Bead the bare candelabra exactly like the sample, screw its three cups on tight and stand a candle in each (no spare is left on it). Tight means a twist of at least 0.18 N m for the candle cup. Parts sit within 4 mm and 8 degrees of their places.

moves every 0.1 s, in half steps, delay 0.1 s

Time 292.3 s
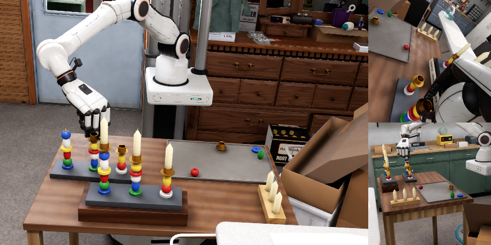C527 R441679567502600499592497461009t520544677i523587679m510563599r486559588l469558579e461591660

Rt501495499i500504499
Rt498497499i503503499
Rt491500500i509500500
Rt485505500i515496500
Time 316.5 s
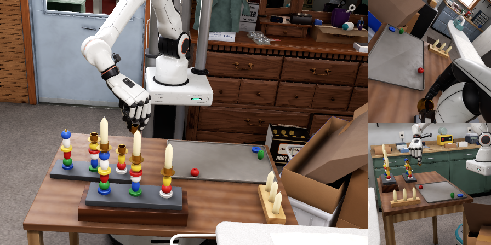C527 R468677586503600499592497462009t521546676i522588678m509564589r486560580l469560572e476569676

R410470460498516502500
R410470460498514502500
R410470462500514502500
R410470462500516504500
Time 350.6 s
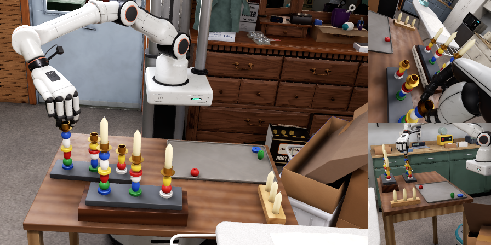C527 R418670569506600499578495438005t509547677i531583678m509564599r486559588l469558580e451597663

Rt513509497i493494497
Rt512511497i494492497
Rt510512497
Rt503500499i497502500
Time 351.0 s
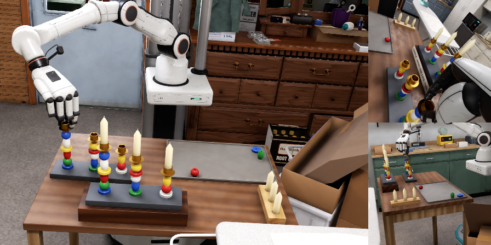C527 R418670569506600499578495438009t519545677i523586678m509564599r486559588l469558580e451597663

Rt501497499i499505500
Rt499496499i500505500
Rt495498500i505503500
Rt488502500i512499500
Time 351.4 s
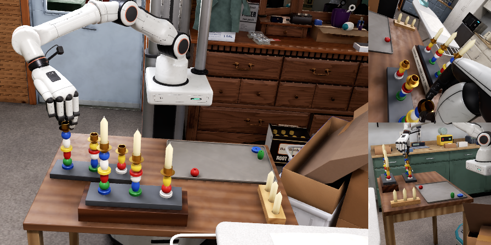C527 R418670568506600499578495438015t518541676i523591678m510564599r486559588l469558580e451597663

Rt483507500i515494500
Rt485510500i513491500
Rt494510500i505491500
Rt504511499i499490498
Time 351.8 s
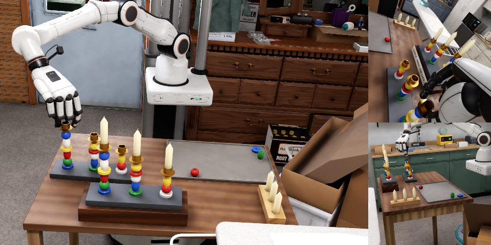C527 R418670569506600499578495438000t500551677i540582678m509564599r486559588l469558580e451597663

Rt510511499i494489497
Rt512508500i495492498
Ri496495499
R504498502t511506499i496495498
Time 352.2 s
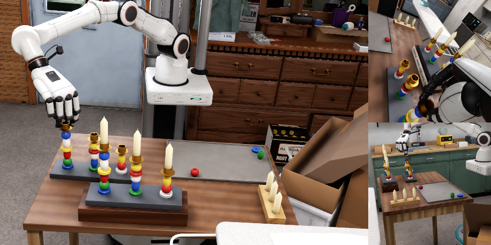C527 R417670569506600499578495438000t504552677i536579678m509564599r486559588l469558580e451597663

Rt512507498i495496497
Rt513507498i494496497
Rt513508498i493495497
Rt513509497i493494497
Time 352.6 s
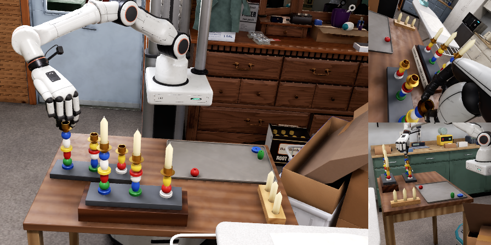C527 R418670569506600499578495438005t509547677i530584678m509564599r486559588l469558580e451597663

Rt513510497i494493497
Rt512511496i496491497
Rt505500499i496502500
Rt502498499i498504500
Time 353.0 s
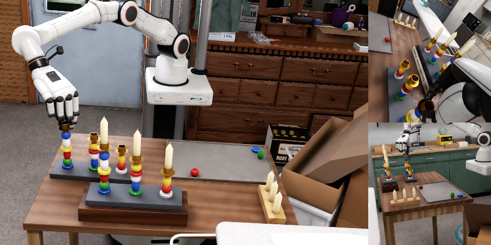C527 R418670569506600499578495438009t520545677i523587678m509564599r486559588l469558580e451597663

Rt500496500i500505500
Rt497497500i503504500
Rt491500500i509501500
Rt485505500i514495500
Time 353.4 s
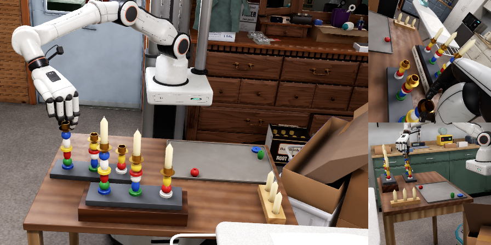C527 R418670569506600499578495438015t516541676i526592678m509564599r486559588l469558580e451597663

Rt484510500i515491500
Rt490510500i509491500
Rt500510500i501491499
Rt507511499i495489497
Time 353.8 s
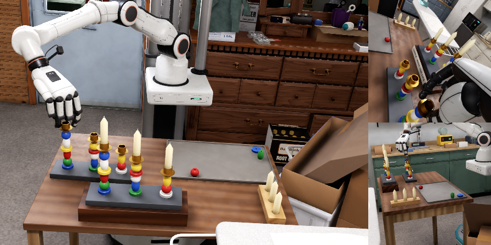C527 R418670569506600499578495438000t501551677i540581678m509564599r486559588l469558580e451597663

Rt510512499i494489497
Rt511507499i496495498
Ri496496498
Rt512506499i495496498
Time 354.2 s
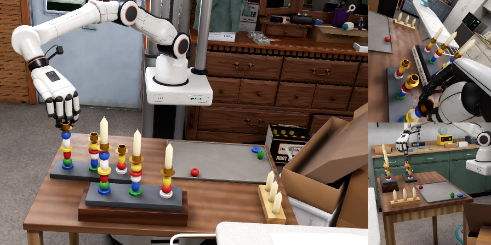C527 R417670569506600499578495438000t504551677i536579677m509564599r486559588l469558580e451597663

Rt512507498i494496497
Rt513507498i493495498
Rt513508497i493494497
Rt513510497i494493497
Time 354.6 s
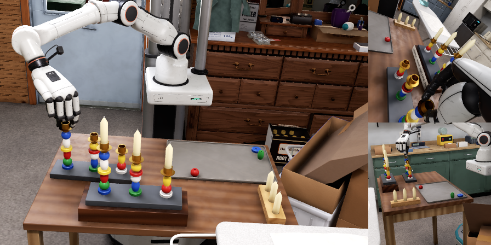C527 R418670569506600499578495438007t513546677i527585678m509564599r486559588l469558580e451597663

Rt512511497i495492497
hold
Rt503499499i498503500
Rt500496499i499505500
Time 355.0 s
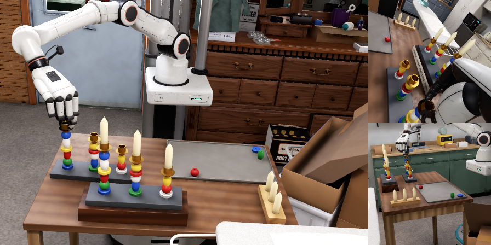C527 R418670569506600499578495438010t520544677i523588678m509564599r486559588l469558580e451597663

Rt498496499i500505500
Rt493499500i506503500
Rt487503500i513498500
Rt484508500i516493500
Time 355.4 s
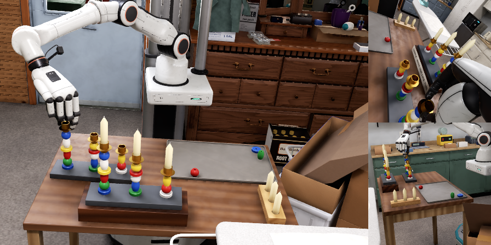C527 R418670569506600499578495438014t513542676i529591678m509564599r486559588l469558580e451597663

Rt488510500i512491500
Rt496510500i504491499
Rt505511499i497490498
Rt509512499i493489497
